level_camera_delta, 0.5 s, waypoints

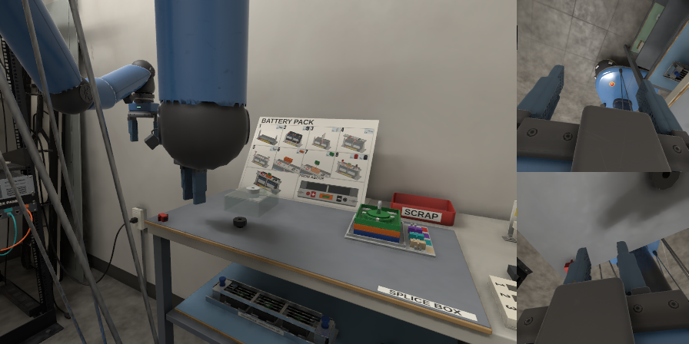R -145 184 604, 1 100 0, 70 -1 -71, 36. L -391 84 941, 0 100 0, 94 0 -33, 94. Base. Camera 261, 1 20 98, 100 -3 0

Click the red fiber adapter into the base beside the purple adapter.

R422519513500506501500 L500500500 B500500500
